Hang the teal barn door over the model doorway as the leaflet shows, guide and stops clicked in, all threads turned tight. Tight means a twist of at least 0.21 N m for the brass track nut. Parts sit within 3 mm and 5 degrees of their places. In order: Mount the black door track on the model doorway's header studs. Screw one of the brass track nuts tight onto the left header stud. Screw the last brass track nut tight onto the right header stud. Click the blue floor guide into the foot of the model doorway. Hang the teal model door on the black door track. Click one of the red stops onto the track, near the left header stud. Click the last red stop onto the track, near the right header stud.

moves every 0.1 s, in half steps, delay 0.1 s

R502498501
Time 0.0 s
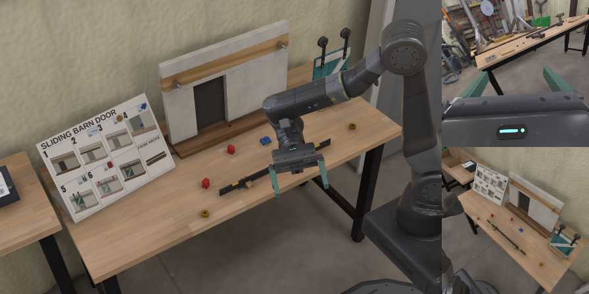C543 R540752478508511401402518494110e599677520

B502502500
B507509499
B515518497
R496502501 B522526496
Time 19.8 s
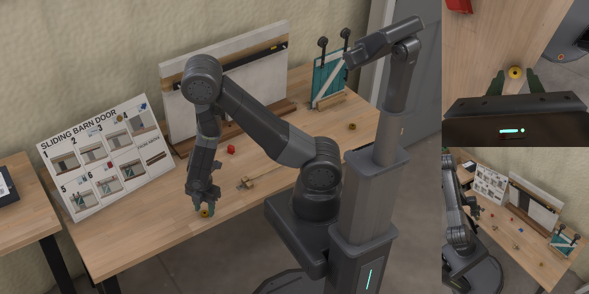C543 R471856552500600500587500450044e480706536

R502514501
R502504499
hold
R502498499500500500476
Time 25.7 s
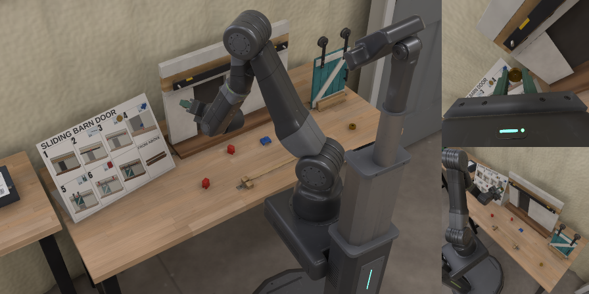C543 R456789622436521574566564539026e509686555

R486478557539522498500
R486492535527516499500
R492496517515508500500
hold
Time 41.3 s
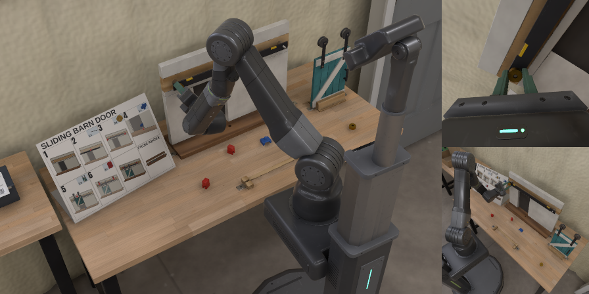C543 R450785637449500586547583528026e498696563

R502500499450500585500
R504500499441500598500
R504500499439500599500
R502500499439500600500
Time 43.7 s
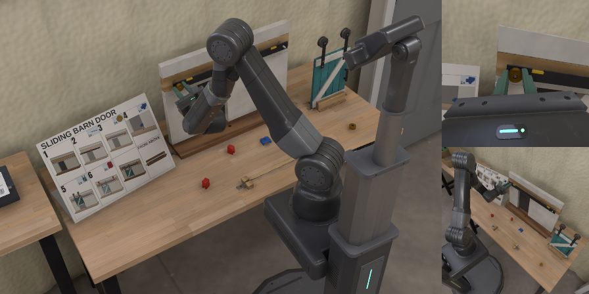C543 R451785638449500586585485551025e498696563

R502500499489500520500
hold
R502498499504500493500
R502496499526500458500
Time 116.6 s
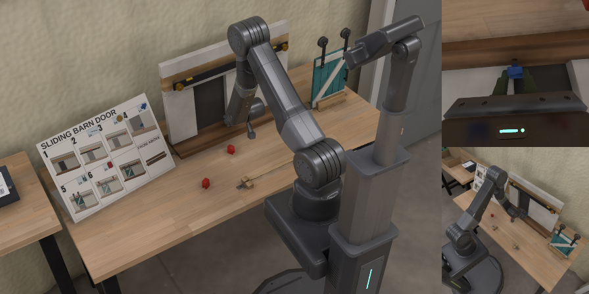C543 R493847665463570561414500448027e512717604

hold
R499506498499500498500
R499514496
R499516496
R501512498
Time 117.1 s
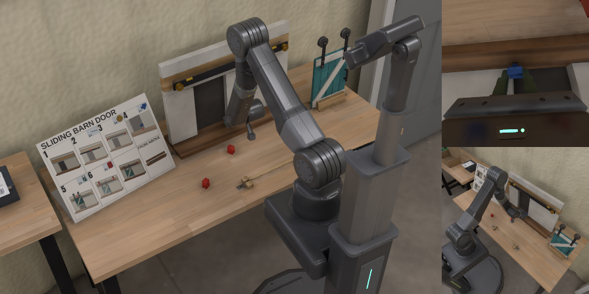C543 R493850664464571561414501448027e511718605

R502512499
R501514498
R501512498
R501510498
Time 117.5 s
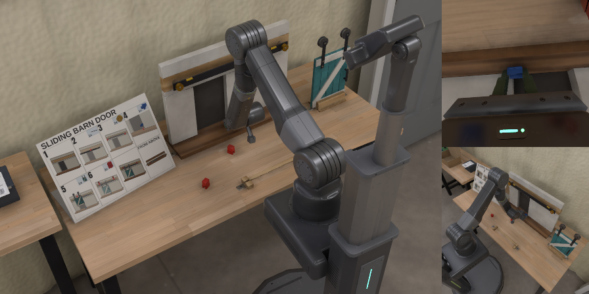C543 R493853665464570561414500449027e510721606

R501514498
R501518498
R501520498
R501522498
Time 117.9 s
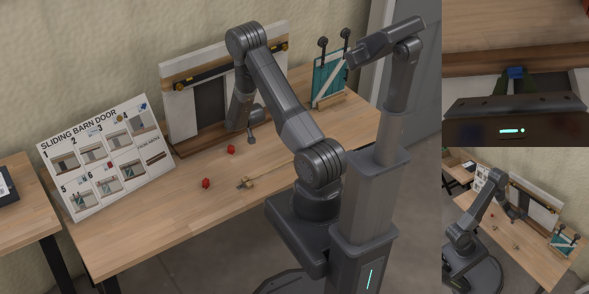C543 R493853665463569562414500449027e509722607

R501522498
hold
hold
R501514498
R501508498
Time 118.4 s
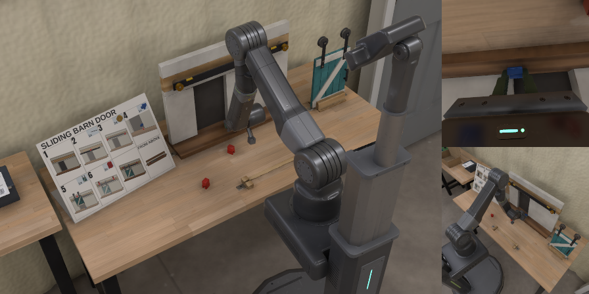C543 R493853665463569562414500448027e509723607

R501502498
R501496496
R501494496
hold
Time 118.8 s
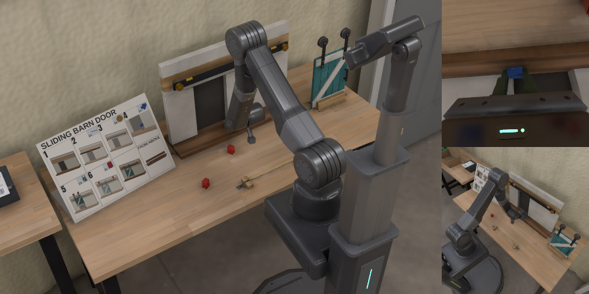C543 R493853665463570561414500448027e510722607

hold
R501496498499500498515
R501498498
hold
hold
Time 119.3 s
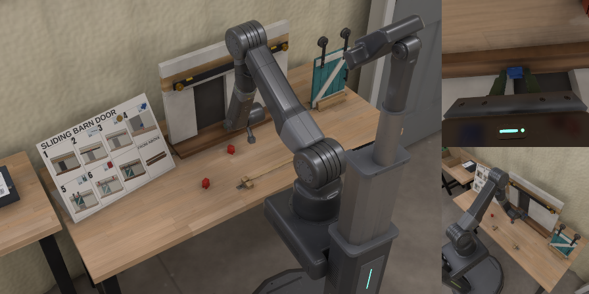C543 R493853665464570561414500448042e510722607

hold
hold
hold
R512480484
R527462470500502500493
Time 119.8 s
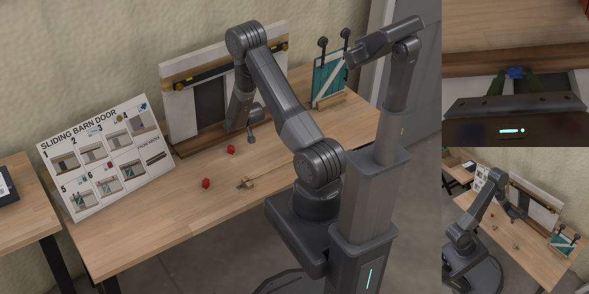C543 R494853664464571561414501448042e510721607

R554464476499502502500
R579476492497502503500
R599482507493504504500
R610484511493504504500
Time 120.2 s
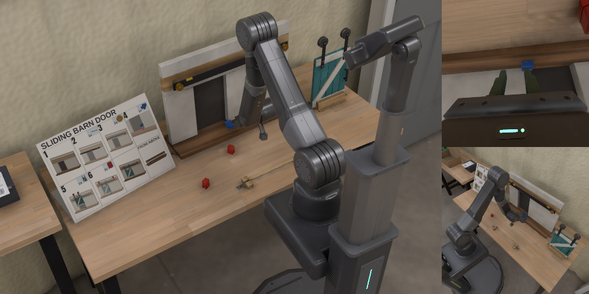C543 R507846661464571560413499450035e518714606

R617484513493506506500
R617484513494508508500
R617486513496508509500
R615484513497508511500
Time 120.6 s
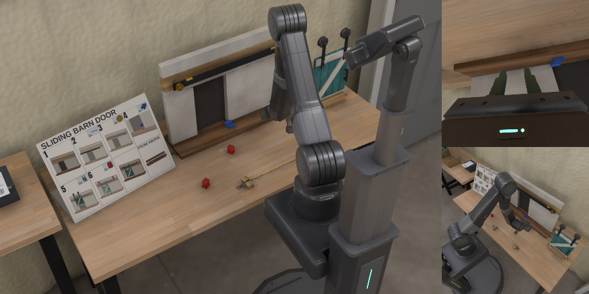C543 R533842664463573558411491455035e540711612

R614484518497508511500
R613482522500508508500
R610482527502506508500
R608482534504504507500
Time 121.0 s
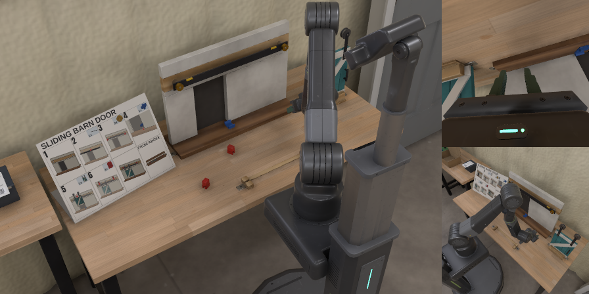C543 R559839669461571559410484460035e566710613

R606482541505502505500
R605482547506500500500
R602482550506496498500
R600482552507492494500
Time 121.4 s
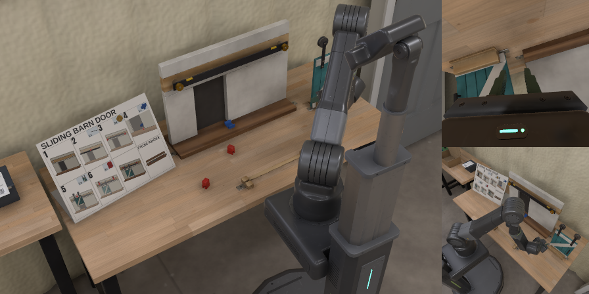C543 R583835679460567562410483460035e587712611

R601482554506492490500
R598482553505492488500
R596484550505490486500
R588486545504490484500
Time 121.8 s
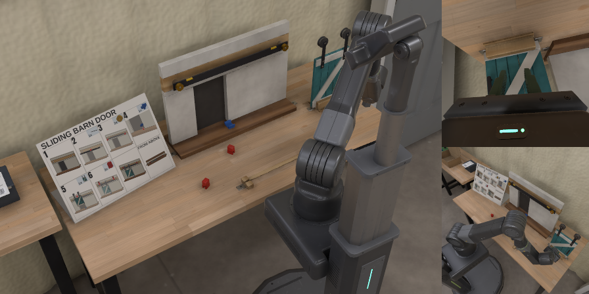C543 R605832691461568562412491454035e603717608

R567488536503492487500
R545492523501496489500
R523494510500498494500
hold
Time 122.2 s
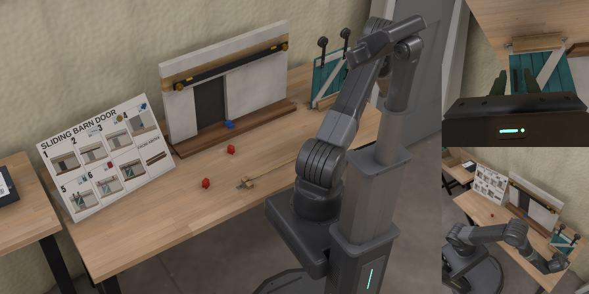C543 R619830698464571561414500449035e611723607

hold
hold
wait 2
R495498497
hold
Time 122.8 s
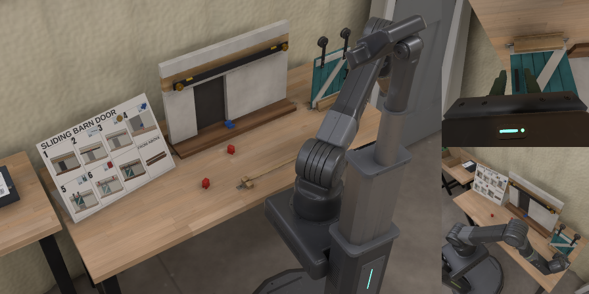C543 R619830698464571561414500449035e611723607

R497498497
hold
hold
R489500515
R479500532502500499500
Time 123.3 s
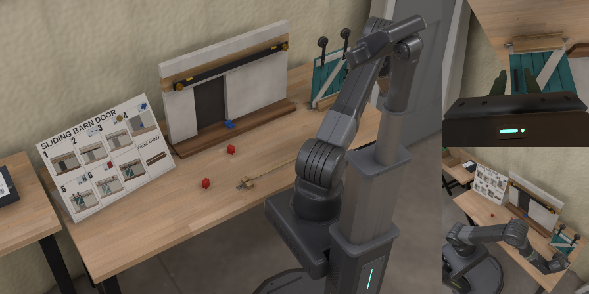C543 R619830698464571561414500449035e611723607

R477502537
R480500534
R483498529
R487498522
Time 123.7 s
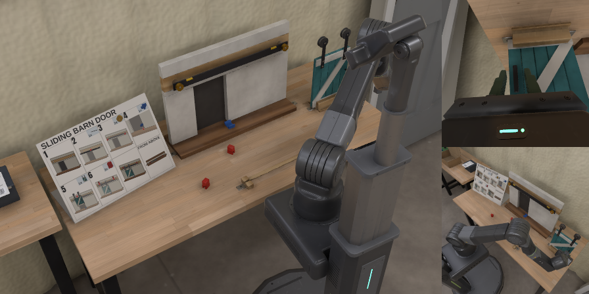C543 R614831706464571561414500449035e608726611

R492496510
R496496501
hold
R499498498500500500465
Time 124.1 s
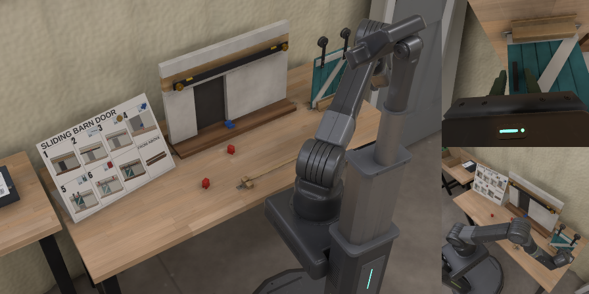C543 R613831709464571561414500449035e607727613

hold
hold
hold
hold
hold
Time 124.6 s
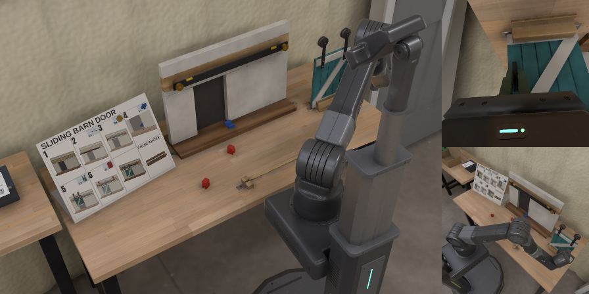C543 R613831709464571561414500449010e607727613

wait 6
R501496498
hold
hold
hold
R499470498
R497442497
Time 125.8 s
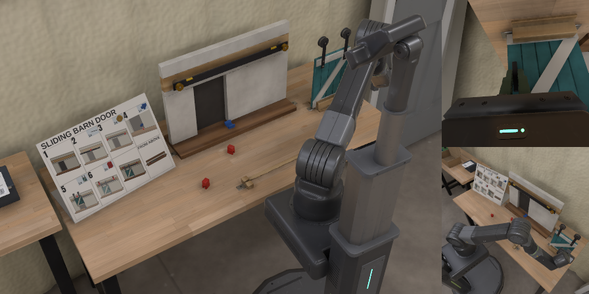C543 R613831709464571561414500449010e607727613

R480434487502500506500
R460446473501502512500
R431468458502504516500
R407488446503506518500
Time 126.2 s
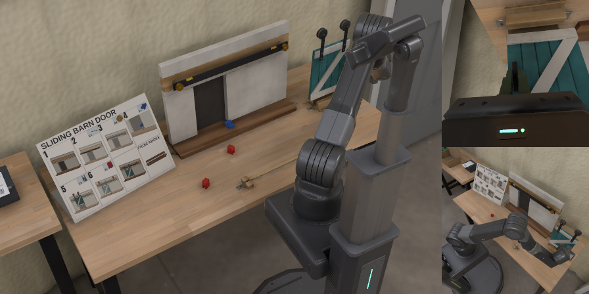C543 R609819707463569562414498450010e603718608

R396500440500508516500
R395500436499508513500
R395500436498506509500
R397500436497504505500
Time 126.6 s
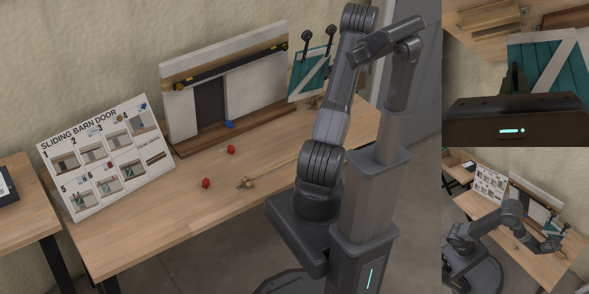C543 R587819695459565565411490455010e590708606

R397502436
R397502436498502501500
R397502438498500499500
R395502436497498497500
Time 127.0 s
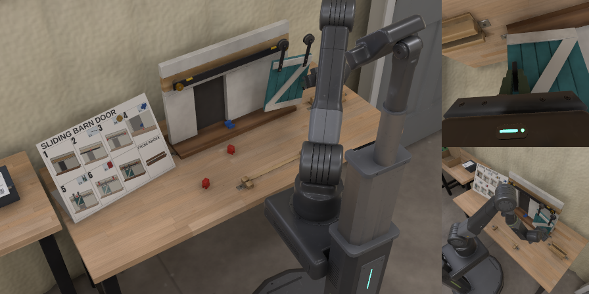C543 R564820681461566565410489457010e573701604

R397502436497496495500
R397502436498492492500
R397502436498492492500
R397502436498490494500
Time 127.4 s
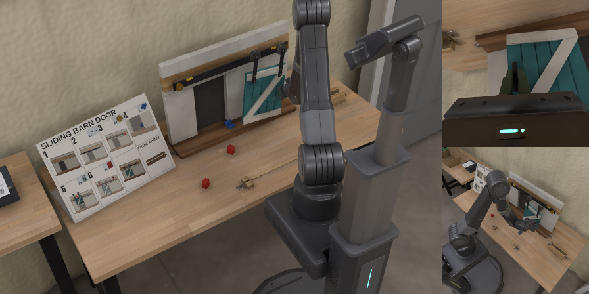C543 R541821667463569562411493454010e553696599

R397502436498488494500
R397502438498490494500
R399500452501492498500
R406500473502496499500
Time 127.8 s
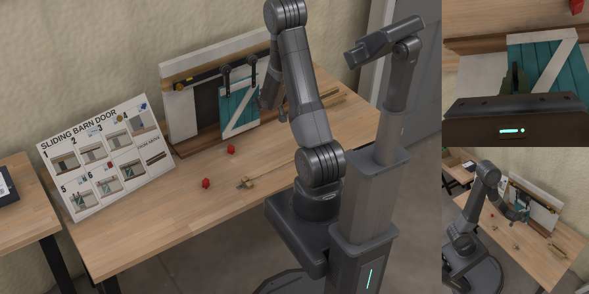C543 R518822654463572558415499448010e534693590

R433498503503502503500
R460496523503506505500
R485496521
hold
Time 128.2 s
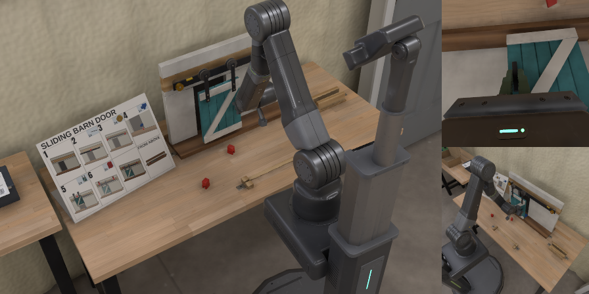C543 R502823653464571560415501448010e524694586

hold
R501494498501500504500
hold
hold
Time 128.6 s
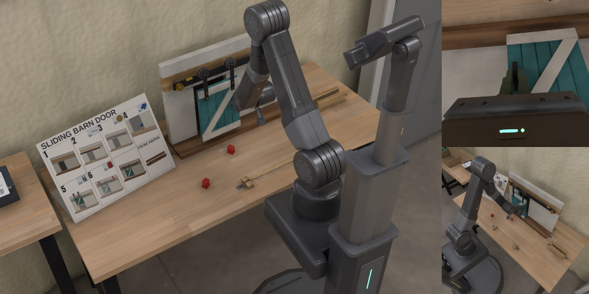C543 R501823654464571561414500448010e524694587

hold
hold
R491498513501500504500
R481498530499502504500
R479498532
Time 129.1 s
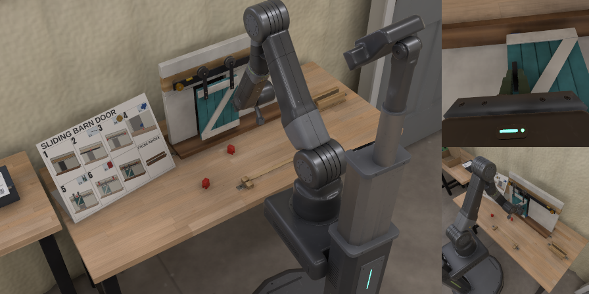C543 R500823656463570561414500448010e523695587

R484498525501500504500
R489502513
R493506506
R499510502
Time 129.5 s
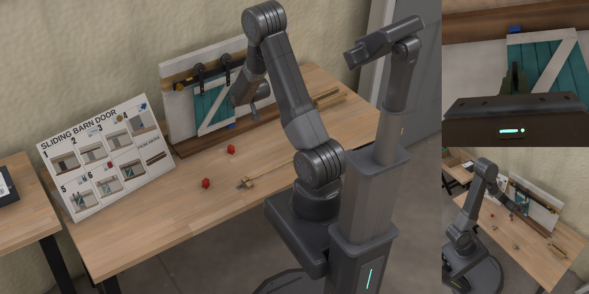C543 R497824662463570561414499449010e522697590

R500510500
R499504498
hold
R501500496
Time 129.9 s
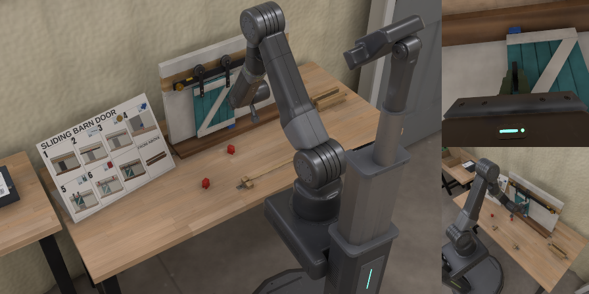C543 R497826662463570561414499449010e521699592

hold
R501502498499500498520
R499500498
hold
hold
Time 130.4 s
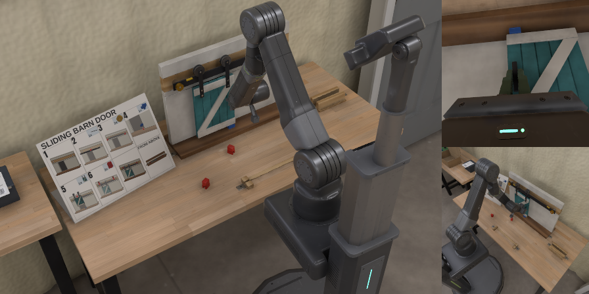C543 R497826662463570561414500449010e521699591

hold
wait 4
R502498499
hold
R502498499
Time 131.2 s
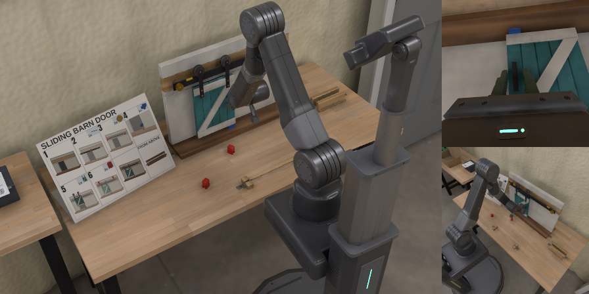C543 R497826662463570561414499449030e521699591

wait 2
R514498476
R529496451498498501508
R532490434492496494500
R530484426486492487500
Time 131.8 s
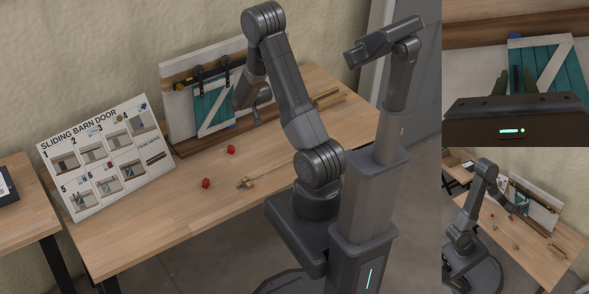C543 R500826657463571560414499448030e522697590

R524478426481488484500
R523474428478488481500
R521474430478488481500
R515478447483488484500e525472462
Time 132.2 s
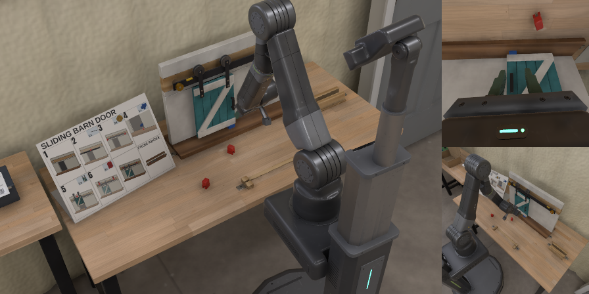C543 R506821641468582548419502442038e528687578

R507486465487490489500e521486484
R502492477492494494500e517494495
R500496485495496497500e512496499
R500498492498498499500e507500502
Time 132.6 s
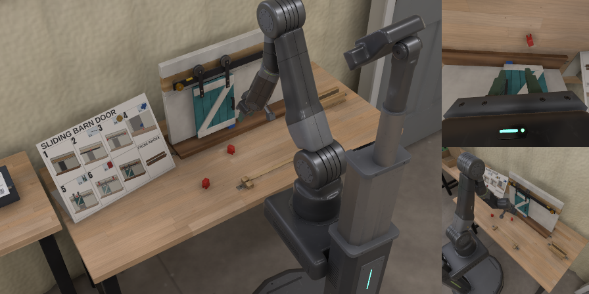C543 R508818632473589537423503436038e532683573

hold
hold
hold
hold
R492496502502496485500
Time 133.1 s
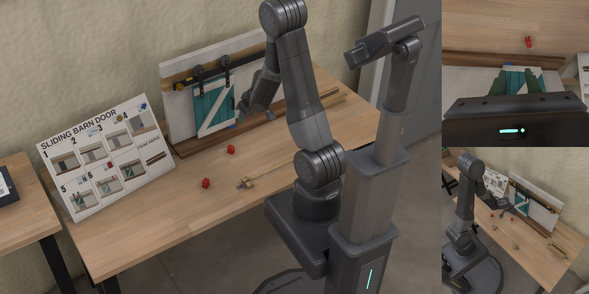C543 R508818631474590536424503435038e533683573

R485490504504490468500
R476486504502486458500
R473486501495484456500
R470488497483486465500
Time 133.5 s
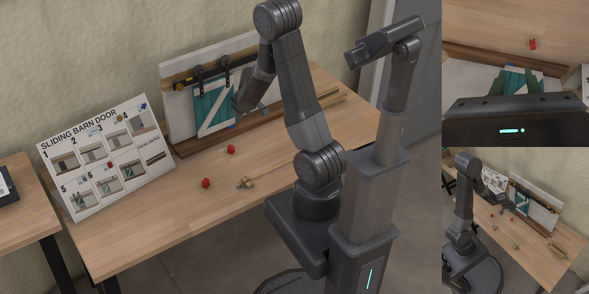C543 R505816633490593536430519431038e528683569

R470490495472488478500
R469504492461488492500
R471524491457488501500
R478554493467492507500
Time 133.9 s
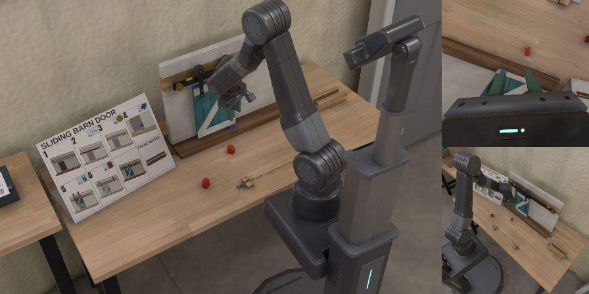C543 R498815631504599516442516420038e522686570

R488578495483496506500
R497586497
R501584498498500501500
R501568498
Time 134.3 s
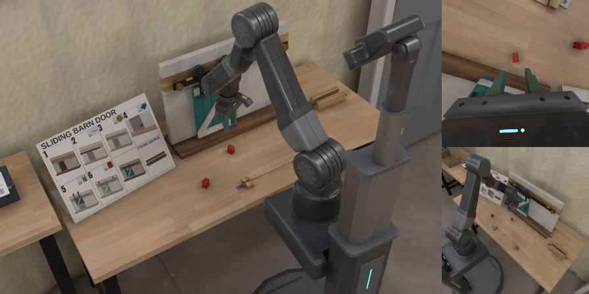C543 R494831631500600500445501416038e514696582

R502550499
R502526499
R502508499
hold
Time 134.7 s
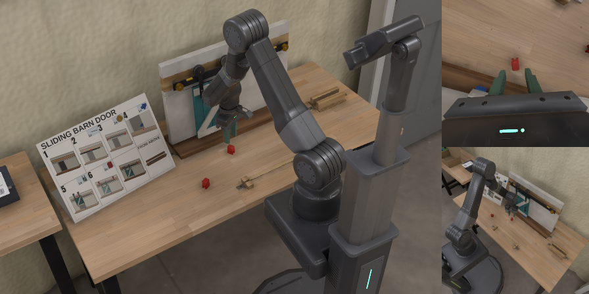C543 R494843631501600500445500416038e509703588

hold
R501518498501498502500
R501536498501496502500
R501542498
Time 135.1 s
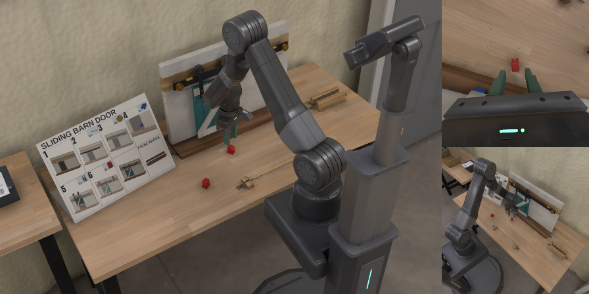C543 R494846631500600500446500416038e509704589

R501536498502498499500
R501532498
R502526499
R502514499
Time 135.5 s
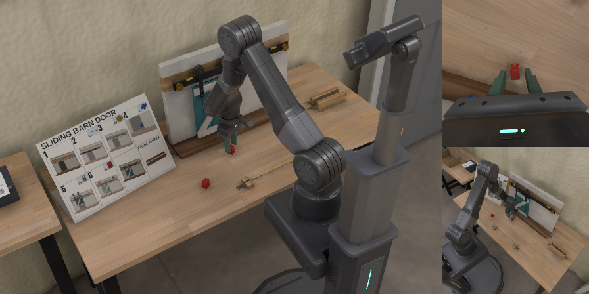C543 R494854630500600500447500415038e505710593

hold
hold
R502498499500500500462
hold
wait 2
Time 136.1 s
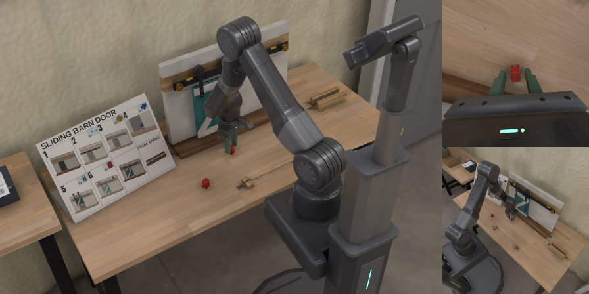C543 R494855631500600500447500415038e504711594

hold
hold
hold
hold
R499468498
